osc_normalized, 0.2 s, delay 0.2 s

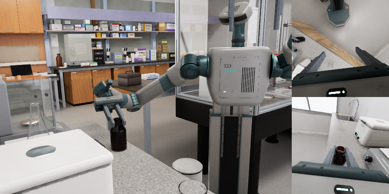R 456 -535 1032, 74 53 -41, 59 -81 1, 38. L 521 -33 1400, 0 0 -100, 0 100 0, 128. Camera 1419 -226 1351, -96 -19 -21, -19 98 -3

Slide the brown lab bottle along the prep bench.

[0.054, 0.054, 0.052, -0.003, -0.004, 0.005, 0.56, 0.002, -0.004, -0.001, 0.000, 0.000, 0.000, -1.00]
